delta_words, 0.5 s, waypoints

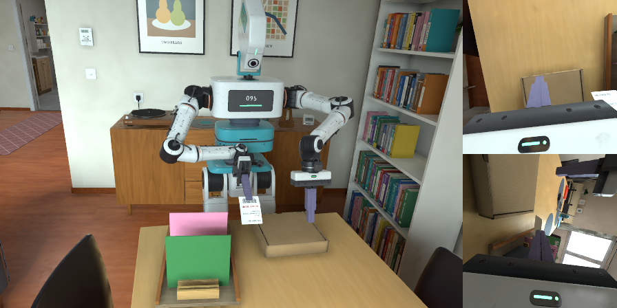R 85 577 1090, 13 38 -92, 5 -93 -37, 0. L 294 588 975, 4 97 -25, -98 0 -18, 0. Base. Camera 730, 1 35 94, 100 -3 0

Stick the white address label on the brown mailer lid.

R right 149 down 13 near 2 tipaway 2 ccw 2 open 1 L right 0
